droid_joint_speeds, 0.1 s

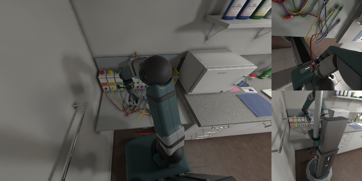R joints -19 27 107 98 67, 319 127 1117, -91 27 -31, -2 -78 -62, 2, tips 14 34 124, 16 58 126, 7 45 62. Torso joints 712. Base. Head -10 49. Camera 17 160 1661, 64 -11 -76, -17 -99 0

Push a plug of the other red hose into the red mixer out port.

[0.15, 0.09, -0.22, -0.41, -1.16, 1.00, 0.000, 0.000, 0.000, 0.000, 0.000, 0.000, 0.000, 0.000, 0.000, 0.000, 0.000, 0.000, 0.00, 0.00, 0.00]
